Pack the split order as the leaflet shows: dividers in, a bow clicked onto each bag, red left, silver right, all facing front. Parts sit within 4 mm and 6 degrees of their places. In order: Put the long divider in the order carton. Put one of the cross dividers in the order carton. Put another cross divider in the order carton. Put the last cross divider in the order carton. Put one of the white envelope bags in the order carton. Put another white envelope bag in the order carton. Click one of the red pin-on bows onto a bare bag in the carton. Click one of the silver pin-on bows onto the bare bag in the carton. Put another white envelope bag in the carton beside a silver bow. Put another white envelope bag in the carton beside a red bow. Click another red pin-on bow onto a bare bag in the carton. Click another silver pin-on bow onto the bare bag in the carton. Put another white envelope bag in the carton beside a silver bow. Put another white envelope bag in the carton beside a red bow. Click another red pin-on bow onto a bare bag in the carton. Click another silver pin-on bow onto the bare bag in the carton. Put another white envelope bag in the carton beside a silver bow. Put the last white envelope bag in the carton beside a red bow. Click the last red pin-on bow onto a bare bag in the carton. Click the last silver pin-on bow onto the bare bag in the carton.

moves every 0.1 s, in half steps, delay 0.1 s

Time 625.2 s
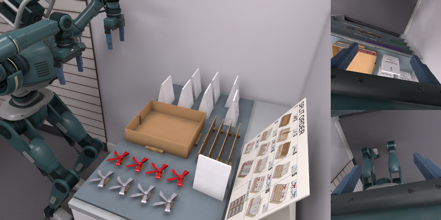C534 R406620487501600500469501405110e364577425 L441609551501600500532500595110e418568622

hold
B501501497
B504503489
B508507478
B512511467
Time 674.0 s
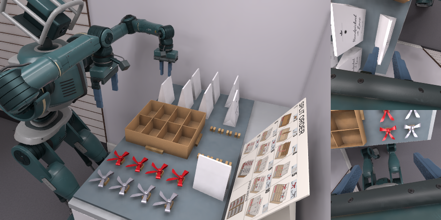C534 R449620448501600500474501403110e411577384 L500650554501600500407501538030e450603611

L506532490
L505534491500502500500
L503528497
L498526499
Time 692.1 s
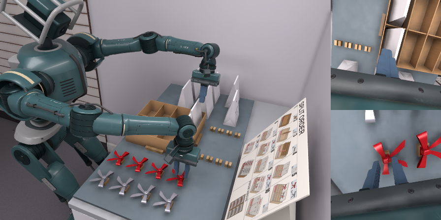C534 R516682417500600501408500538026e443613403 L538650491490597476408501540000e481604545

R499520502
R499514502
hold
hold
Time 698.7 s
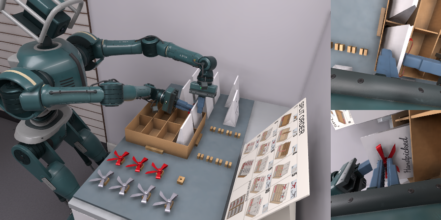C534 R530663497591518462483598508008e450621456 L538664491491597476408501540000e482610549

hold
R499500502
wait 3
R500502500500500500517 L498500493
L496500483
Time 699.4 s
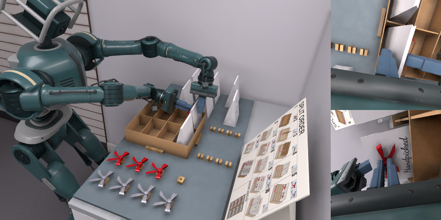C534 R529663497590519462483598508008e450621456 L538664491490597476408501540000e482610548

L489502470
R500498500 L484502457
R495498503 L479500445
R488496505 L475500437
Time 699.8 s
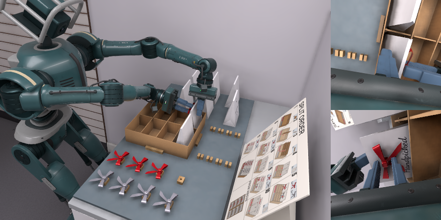C534 R529663497590519462483598508025e450621456 L536665485490597476408501540000e482610545

R474494506500500503500e502496491 L474500433
R459492502502500507500e504488477 L472500434
R448492484507500516500 L474500435
R443492462512500526500 L476500439
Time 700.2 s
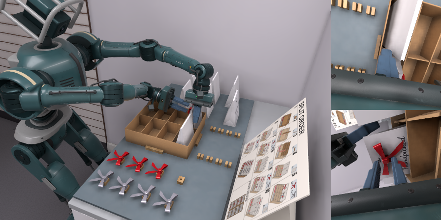C534 R524662498590521462481598509025e451620454 L530665472490597476408501540000e481610537

R442494432517500541500 L481502449
R446494409519500551500 L486500461
R450494396521502555500 L491500479
R451498392523502556500
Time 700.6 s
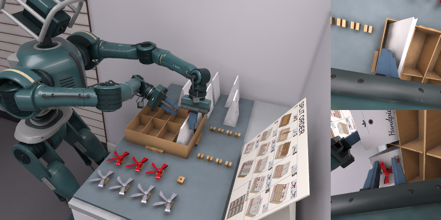C534 R512660485581548467456588519025e452612433 L526665461490597476408501540000e479610528

R460502390521500552500 L500500500
R473506384519500545500
R487512383517500538500
R495518383514500533500
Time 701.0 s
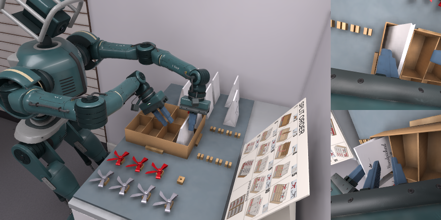C534 R504660462558578476428562531025e444610406 L525665460490597476408501540000e478610528

R501520382511500530500
R502520384511500530500
R502520384512500529500
R504518382511500528500
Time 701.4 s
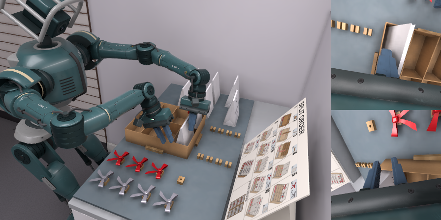C534 R503664438538591484416541535025e433612389 L525665460490597476408501540000e478610528

R504516382511500528500
R502518384511500528500
R501518385511500528500
R502518391512500526500
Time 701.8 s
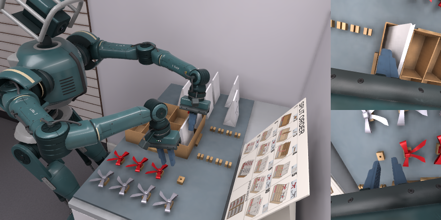C534 R504668413519598493410520538025e427614382 L525665460490597476408501540000e478610528

R503524408509500521500
R502532428506500518500
R502534454502500513500
R501530477
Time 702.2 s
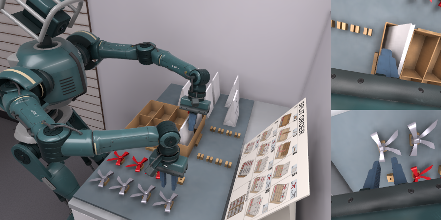C534 R504673393503600500408502539025e428617383 L525665460490597476408501540000e478610528

R499520492
R500508497500500500500
hold
hold
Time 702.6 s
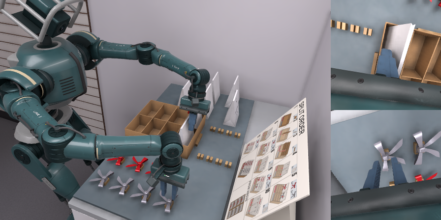C534 R504677390500600501408500539025e429619385 L525665460490597476408501540000e478610528

hold
hold
R501514498498500499500
R501528498
R500532500
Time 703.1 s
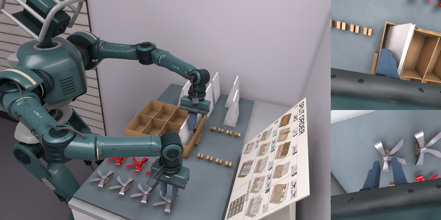C534 R504679390501600500408501539025e429619385 L525665460490597476408501540000e478610528

R500524500
R500520500
R500520500
R500514500
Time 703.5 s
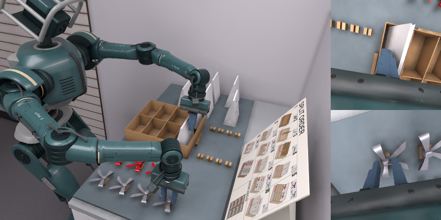C534 R504684390501600500408501539025e429621385 L525665460490597476408501540000e478610528

R500506500
hold
R500500500500500500483
hold
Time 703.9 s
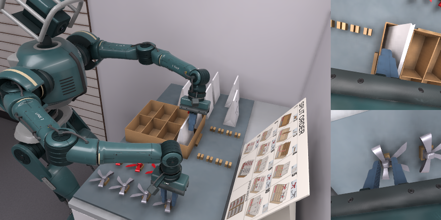C534 R504686390501600500408500539021e429622385 L525665460490597476408501540000e478610528

hold
hold
hold
hold
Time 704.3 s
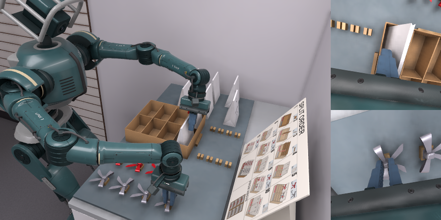C534 R504686390500600500408500539012e429622385 L525665460490597476408501540000e478610528

hold
hold
R500500500500500500496
R500498500500500500504
R500494500
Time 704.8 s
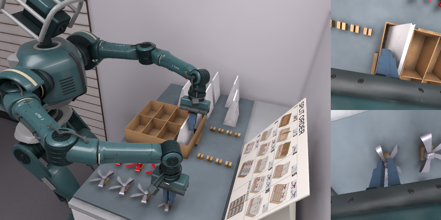C534 R504686390500600500408500539009e429622385 L525665460490597476408501540000e478610528

R500488500
R500470500
R499452504500500497500
R499436520498500493500
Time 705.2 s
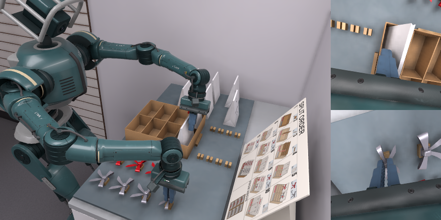C534 R504681390501600500408501539008e429621385 L525665460490597476408501540000e478610528

R498430536495500488500
R496432560492500482500
R493438581490500475500
R492444596488500468500
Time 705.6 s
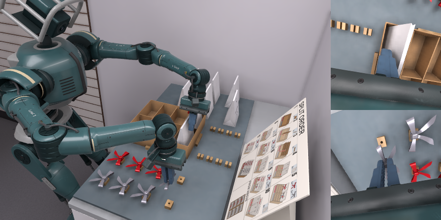C534 R504667400512599495409513539008e426615381 L525665460490597476408501540000e478610528

R492448601487500466500
R491450606486500464500
R491448606486500464500
R491450606485500466500
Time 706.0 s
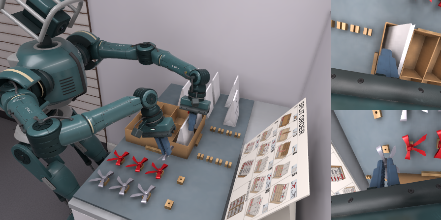C534 R502656421536592485415539536008e424610380 L525665460490597476408501540000e478610528

R492454604486500464500e539470544
R498470604484500460500
R503490600481502455500
R510516596477502446500
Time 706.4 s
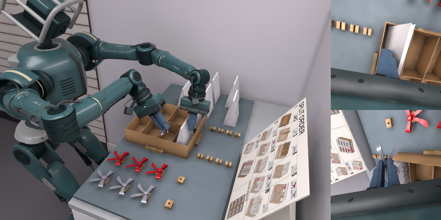C534 R501648443560576475430565530008e431605388 L525665460490597476408501540000e478611528

R514538594476500442500
R517548588477500441500e564514618
R519548579477500444500e556498635
R523538559482498453500e538494622
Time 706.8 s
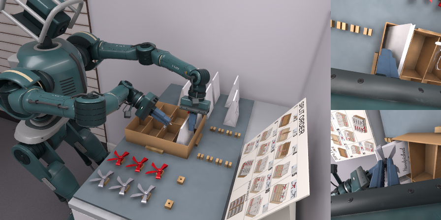C534 R505657464586535463468594514008e448607416 L525665460490597476408501540000e478611528

R524530539488498468500e521502592
R525516516493500484500e510500553
R521508503498500493500e503496524
R511504496
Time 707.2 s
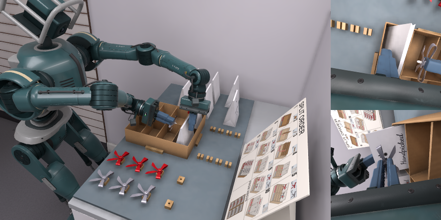C534 R509661469590519461483598508008e451607429 L525664460490597476408501540000e478611528

hold
hold
R500500500
hold
R505502497e500496506
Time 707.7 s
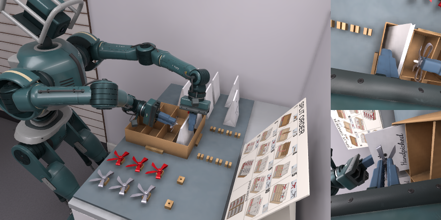C534 R510661469591519462483598508008e451607429 L525665460490597476408501540000e478611528

R509504492e501492508 L498500499
R512502492e499486510
R514502493e499488510 L497500500
R515502495 L496500502
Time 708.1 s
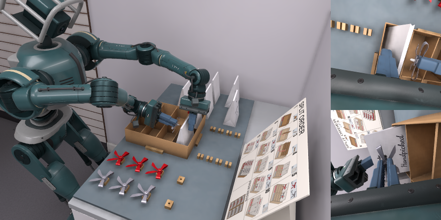C534 R512662467590519462483598508008e451605431 L525665460490597476408501540000e478611528

R514504493 L496498502
R514504493 L496500502
R512504495 L496500502
R511502496 L496500502502500501500
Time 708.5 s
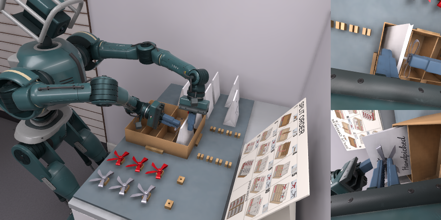C534 R515662466590519462483598508008e451605431 L524664460490597476408501540000e479610529

R511502496 L496500502
R510502495 L496500502
R510502495 L495500503
R512504495 L492500503
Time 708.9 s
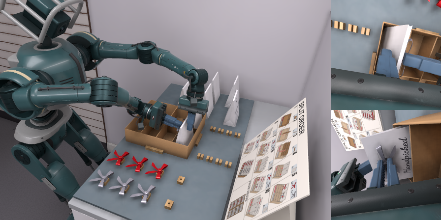C534 R517663466591519462483598508008e451605431 L524665461490597476408501539000e479610530

R515504492
L490500502
R511504491499502502500
R505504494 L493500499
